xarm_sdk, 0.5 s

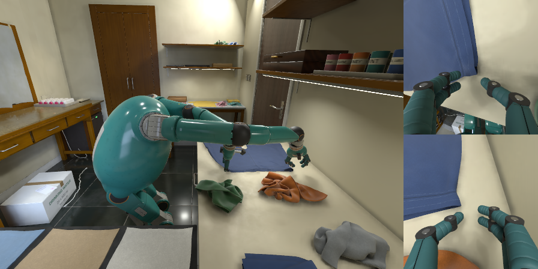R 764 -353 863, 48 20 -85, 80 -49 34, 25, tips 0 -22 145, 12 21 147, -12 20 147. L 410 -220 846, 11 37 -92, -44 -81 -38, 35, tips 0 27 145, 12 -26 146, -12 -26 146. Base. Camera 3 -987 1347, 31 88 -36, 95 -32 1
right.set_servo_cartesian([763.6, -352.8, 862.9, 158.2, -23.5, 67.8])
right.set_gripper_position(169)
right.move_thumb(0.0, -21.6, 145.3)
right.move_index(11.5, 20.8, 146.5)
right.move_middle(-11.5, 20.4, 146.8)
left.set_servo_cartesian([409.8, -220.2, 845.6, -157.8, 4.0, -26.8])
left.set_gripper_position(238)
left.move_thumb(0.0, 26.8, 145.2)
left.move_index(11.5, -25.6, 146.3)
left.move_middle(-11.5, -25.7, 146.3)
base.move(0.0, 0.0, 0.0)

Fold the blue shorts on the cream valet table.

right.set_servo_cartesian([742.3, -349.3, 888.9, 158.7, -15.5, 66.1])
right.set_gripper_position(272)
right.move_thumb(0.0, -29.6, 145.3)
right.move_index(11.5, 27.8, 146.5)
right.move_middle(-11.5, 28.4, 146.8)
left.set_servo_cartesian([414.3, -200.7, 866.5, -166.7, 2.8, -31.1])
left.set_gripper_position(265)
left.move_thumb(0.0, 28.8, 145.2)
left.move_index(11.5, -27.6, 146.3)
left.move_middle(-11.5, -27.7, 146.3)
base.move(0.1, 0.1, 0.0)
